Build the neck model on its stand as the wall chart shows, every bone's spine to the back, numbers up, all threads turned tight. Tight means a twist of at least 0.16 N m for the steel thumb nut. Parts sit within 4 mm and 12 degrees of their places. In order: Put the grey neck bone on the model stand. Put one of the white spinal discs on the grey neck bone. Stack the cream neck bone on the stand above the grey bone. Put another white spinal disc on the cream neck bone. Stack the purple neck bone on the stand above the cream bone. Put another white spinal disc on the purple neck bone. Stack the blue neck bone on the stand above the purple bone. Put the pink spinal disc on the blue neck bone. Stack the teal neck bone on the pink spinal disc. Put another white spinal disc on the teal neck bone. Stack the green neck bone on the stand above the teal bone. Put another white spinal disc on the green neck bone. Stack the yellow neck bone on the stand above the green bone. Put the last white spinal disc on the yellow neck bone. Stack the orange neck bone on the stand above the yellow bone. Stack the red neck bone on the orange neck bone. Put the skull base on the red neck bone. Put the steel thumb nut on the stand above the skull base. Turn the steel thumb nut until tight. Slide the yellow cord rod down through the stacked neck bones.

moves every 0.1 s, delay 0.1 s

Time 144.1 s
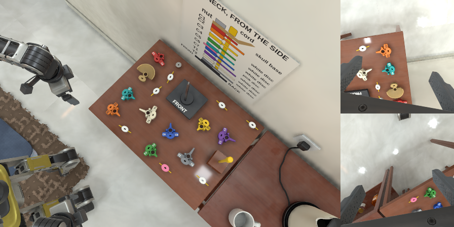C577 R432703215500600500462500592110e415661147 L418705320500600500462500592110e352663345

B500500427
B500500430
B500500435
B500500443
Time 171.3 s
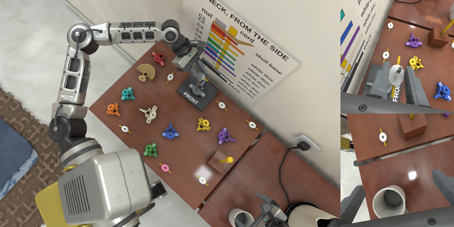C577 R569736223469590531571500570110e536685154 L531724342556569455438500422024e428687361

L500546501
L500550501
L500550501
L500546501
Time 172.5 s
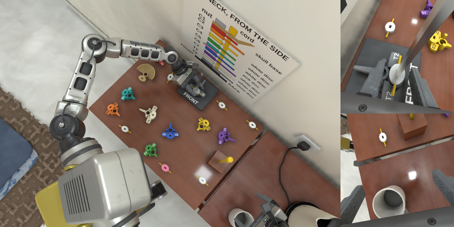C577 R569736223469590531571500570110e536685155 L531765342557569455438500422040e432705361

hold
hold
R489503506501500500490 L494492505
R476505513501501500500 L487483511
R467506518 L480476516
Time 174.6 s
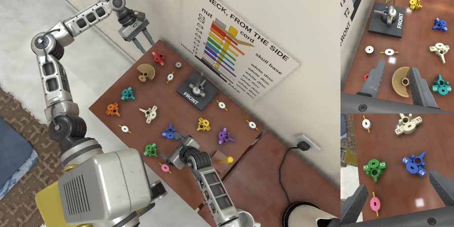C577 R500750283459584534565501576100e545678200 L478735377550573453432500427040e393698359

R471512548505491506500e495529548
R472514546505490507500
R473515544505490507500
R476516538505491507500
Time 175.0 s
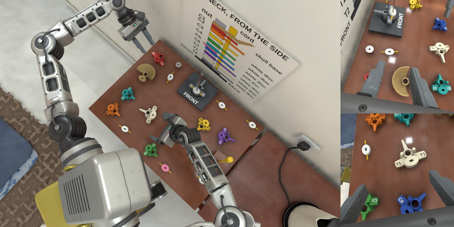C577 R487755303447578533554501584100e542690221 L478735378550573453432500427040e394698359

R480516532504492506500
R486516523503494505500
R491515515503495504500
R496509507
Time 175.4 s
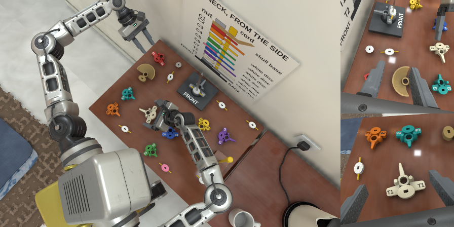C577 R478763317435571529542501591100e535708235 L478735378550573453432500427040e394698359

hold
hold
hold
Re500508499
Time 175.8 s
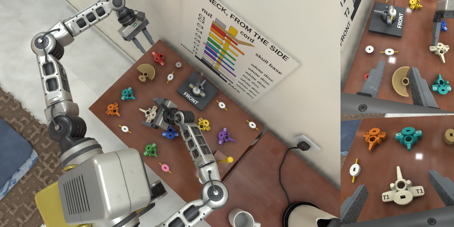C577 R477764318434569529541500591100e535709236 L478735378550573453432500427040e394698359

Re500520495
Re499525494
Re497526495
Re495527496
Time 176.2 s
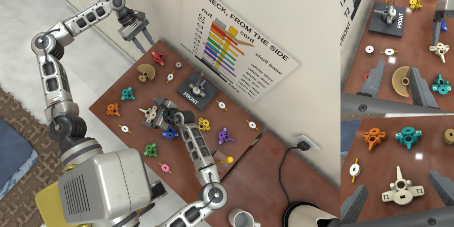C577 R477764318434569529541500591100e535715234 L478735378550573453432500427040e394698359

Re494524497
hold
hold
R501512501
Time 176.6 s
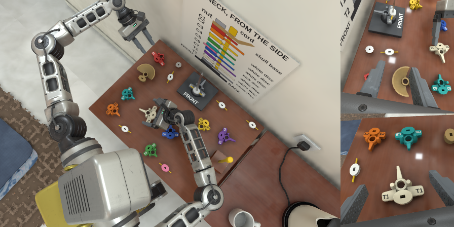C577 R477764318434570529541500591100e533724233 L478735378550573453432500427040e394698359

R502524501500501500500
R501526500
R500521500
R499516500
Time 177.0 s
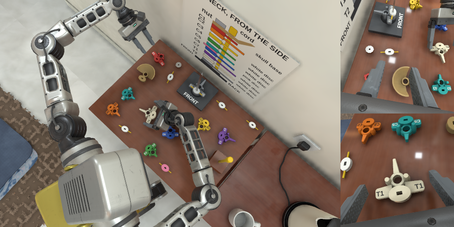C577 R478774318435569530542500591100e531729232 L478735378550573453432500427040e394698359

R500510500
R500505500
hold
R500500500
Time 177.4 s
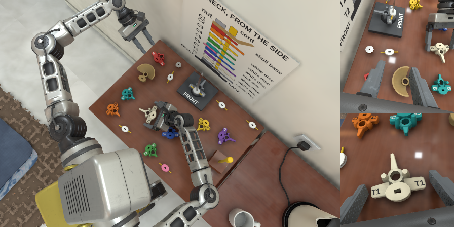C577 R478777318435570530542500591100e530731232 L478735378550573453432500427040e394698359

R500500500500500500471
hold
hold
hold
R500498500
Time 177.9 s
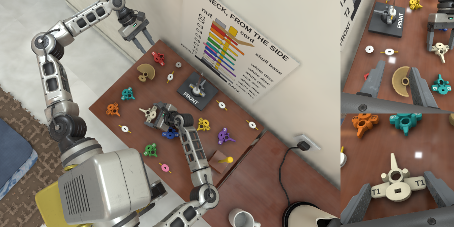C577 R478777319435570530542500591085e530731232 L478735378550573453432500427040e394698359

R500491500
R501482500500501500500
R502475501500504500500
R505471503500507500500
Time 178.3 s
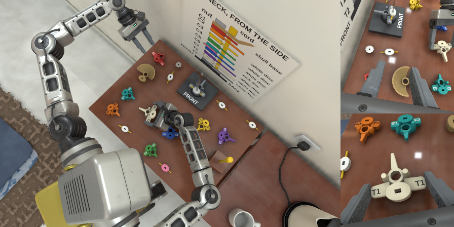C577 R478772319435570531543500590085e531729232 L478735378550573453432500427040e394698359

R511469506500511500500
R518468509501515501500
R522469510501517501500
R522471510500518500500
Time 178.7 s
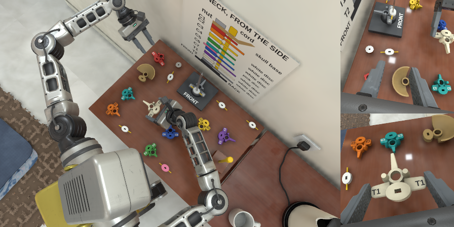C577 R485757322443569545562500579085e537719228 L478735378550573453432500427040e394698359

R521472511500519500500
R520473510500519500500
R519474509500518500500
R518475509500518500500
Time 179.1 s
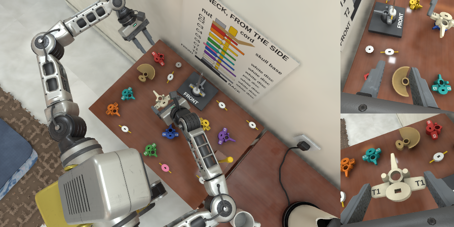C577 R494745327458569559581500558085e541709226 L478735378550573453432500427040e394698359

R516475509500518500500
R514475508499518500500
R513475507499519500500
R513476507499519500500
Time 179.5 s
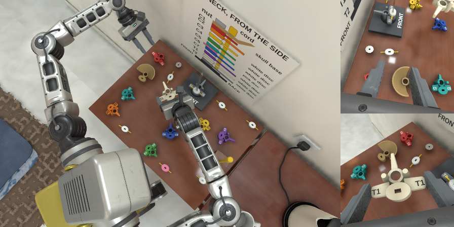C577 R500734330476570568594500533085e541698226 L478735378550573453432500427040e394698359

R512476507500518500500
R512475507500518500500
R513475507499518500500
R513475508499519500500
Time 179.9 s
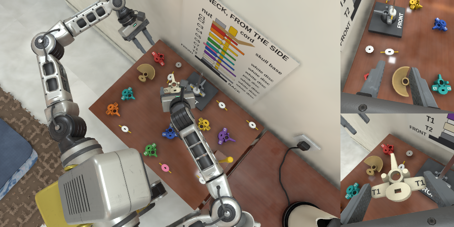C577 R505724333493570571600500510085e540691228 L478735378550573453432500427040e394698359

R513476508500519500500
R514476508500518499500
R517476509500518500500
R520478510500518500500
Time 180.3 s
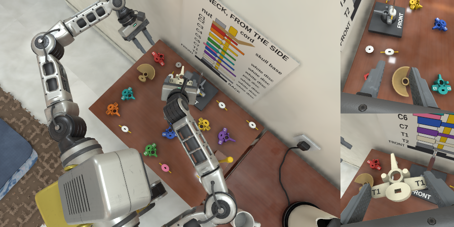C577 R511713336513570570598500482085e535682232 L478735378550573453432500427040e394698359

R523481511500518500500
R526485512501518499500
R527491513501517499500
R527496512501516499500
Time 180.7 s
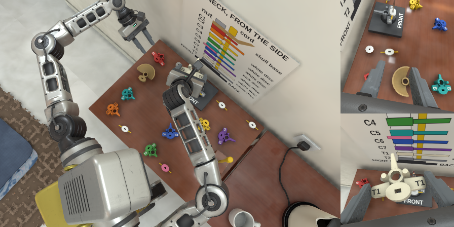C577 R523706342533570563588500453085e527676239 L478735378550573453432500427040e394698359

R523501510501514500500
R518505507500511500500
R512508504500508499500
R506507502501505499500
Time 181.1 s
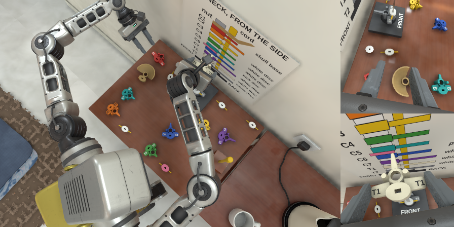C577 R531707346544569557579500439085e523677244 L478735378550573453432500427040e394698359

R502504501
hold
hold
R500506499499502500500
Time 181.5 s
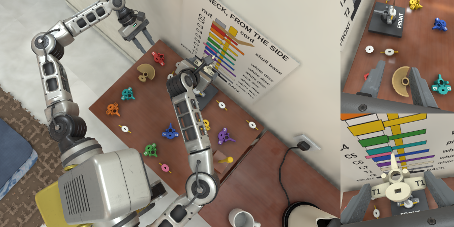C577 R532708346546569556578500437085e523677245 L478735378550573453432500427040e394698359

R501512499499503501500
R500515499
R500516499
R500518499500500500500
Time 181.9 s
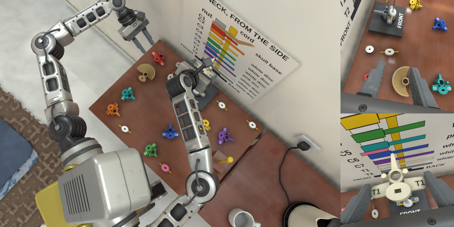C577 R532713346547570555576500435085e523679245 L478735378550573453432500427040e394698359

R499519500
R499525500
R499532500
R499539499
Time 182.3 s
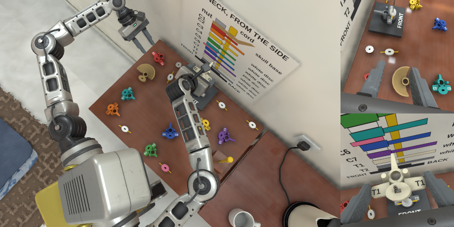C577 R532723346547569555576500435085e524683246 L478735378550573453432500427040e394698359

R500544499
R499548499
R499548500
R499545500
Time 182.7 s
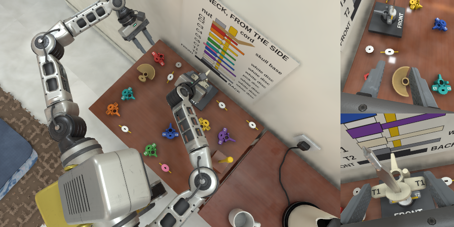C577 R532746346547569555576500435085e525695247 L478735378550573453432500427040e394698359

R499539499
R499532499
R499525499e497511503
R499518499e497505503
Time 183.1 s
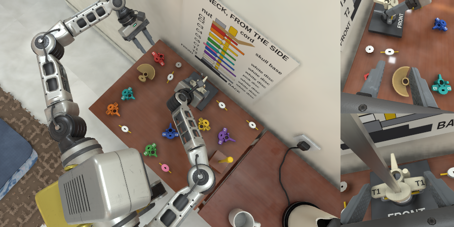C577 R532759346547569555576500435085e525702248 L478735378550573453432500427040e394698359

R499512499500500500515e499505500
R499506499
hold
hold
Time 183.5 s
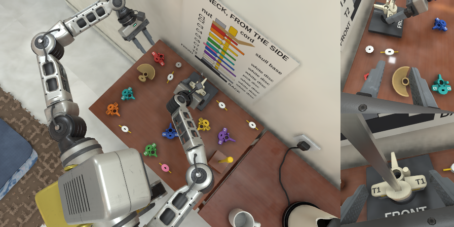C577 R532763345547569555576500435100e524704249 L478735378550573453432500427040e394698359

hold
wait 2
R495491494
R489482487
R484479484499497501500
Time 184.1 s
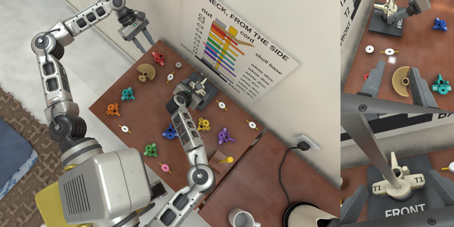C577 R530761344547569555576500435100e525703248 L478735378550573453432500427040e394698359

R482481484498493502500
R480487487496488503500
R478493490495485503460
R475496492495483503460
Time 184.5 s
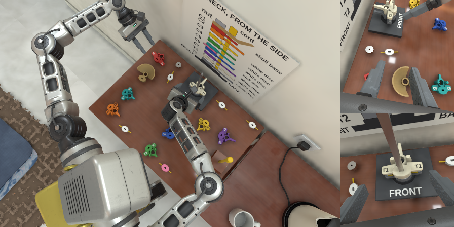C577 R522754337537573558584500446100e530696242 L478735378550573453432500427040e394698359

R474498492495482503460
R474500492495482502473e504494494
R473501492495482502500e502492496
R473501492495482501500e501495498
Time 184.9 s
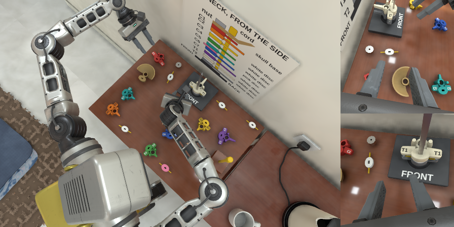C577 R511753334519578560595500470040e533694239 L478735378550573453432500427040e394698359

R473501492495483501500
R471502491495482501500
R471502490496482501500
R471503488497482500500
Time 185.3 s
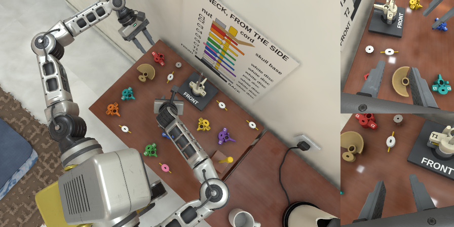C577 R497754329500583556600500500040e533693238 L478735378550573453432500427040e394698359

R471504487497482500500
R470504486497482500500
R469504486498482500500
R469504485498482500500
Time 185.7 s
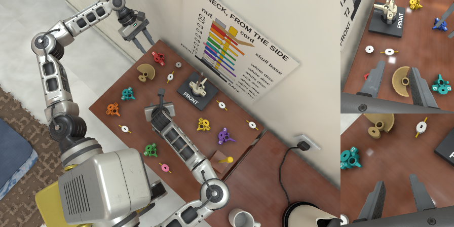C577 R484755323486585551596500527040e533694238 L478735378550573453432500427040e394698359

R468505483499481500500
R468505481499481500500
R468505481499482500500e497501504
R467505481499482500500
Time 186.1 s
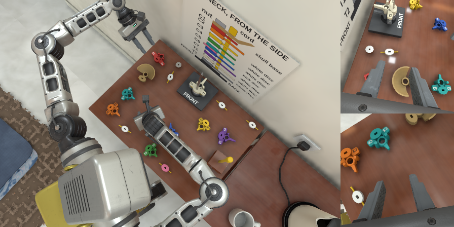C577 R470758315473586544585500553040e533695239 L478735378550573453432500427040e394698359

R466505480499482500500
R466505481500482500500
R467506481500483500500
R471508483499485500500
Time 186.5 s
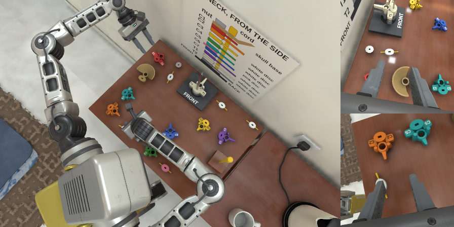C577 R457760308464586536570500572040e531696242 L478735378550573453432500427040e394698359

R477510487499487499500
R485511491500489499500
R491511494500492500500
R496507497
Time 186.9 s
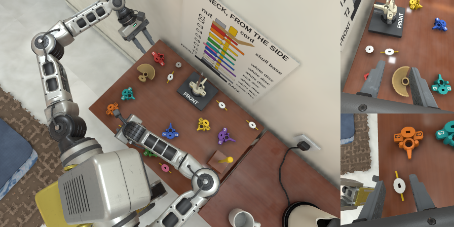C577 R448765302458587527554500584040e527701246 L478735378550573453432500427040e394698359

R499502500500499500500
hold
R500500500
R500502500
R501512500
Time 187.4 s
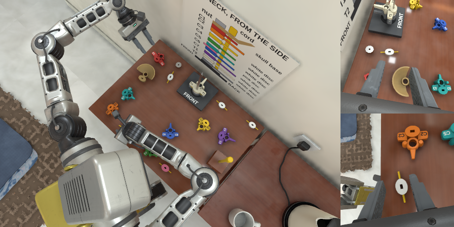C577 R447765302458587527553500585040e527701246 L478735378550573453432500427040e394698359

R501523501
R501525501
R500521500
R500515499
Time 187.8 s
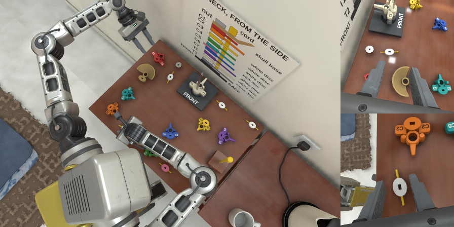C577 R448774302458587527553500585040e526707246 L478735378550573453432500427040e394698359

R500509500
R500505501
hold
hold
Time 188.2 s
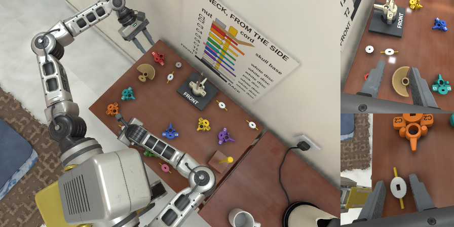C577 R448778302458587527553500585040e526708246 L478735378550573453432500427040e394698359

R500499499500499500471
hold
hold
hold
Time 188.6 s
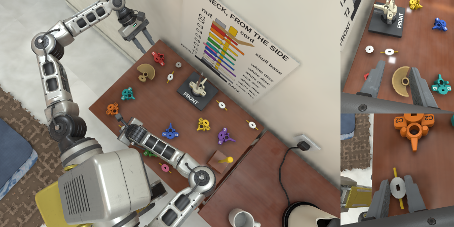C577 R448778302458587526553500585024e526708246 L478735378550573453432500427040e394698359

R500499501
R500491501
R500483500
R501479499500497500500e502487499
R502479498499493500500e503486498
